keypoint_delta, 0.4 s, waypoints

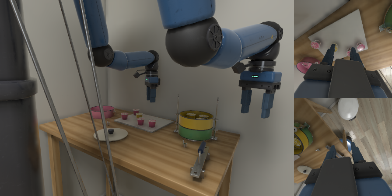R 335 135 524, 0 100 0, 51 0 -86, 50. L 25 185 944, 0 100 0, 28 0 -96, 50. Base. Camera 317, 0 19 98, 100 -2 0

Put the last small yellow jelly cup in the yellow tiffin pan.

R500500500 L439552519499500500500500500 B500500500
